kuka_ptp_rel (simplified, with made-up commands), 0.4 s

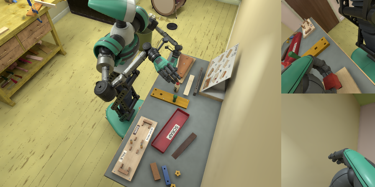R joints 83 66 -56 133 -163 104 -79, 479 -296 610, 81 -14 -57, 32 -71 63, 96, tips 15 -12 123, 21 106 124, 4 106 125, -13 107 122, -28 104 102. L joints 2 54 -25 102 87 -71 -80, 318 233 67, -1 -1 -100, 8 100 -1, 27, tips 15 -24 124, 24 -67 125, 6 -67 125, -10 -42 56, -22 -42 51. Torso joints 452. Base. Camera 593 -984 1375, -25 54 -81, 91 42 0

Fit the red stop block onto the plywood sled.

R: PTP_REL {A1 0.09, A2 -0.20, A3 -0.04, A4 0.03, A5 -0.07, A6 0.22, A7 -0.05}
L: PTP_REL {A1 -0.23, A2 -0.09, A3 0.04, A4 -0.41, A5 0.04, A6 0.16, A7 -0.53}
L: GRIP(12.7)
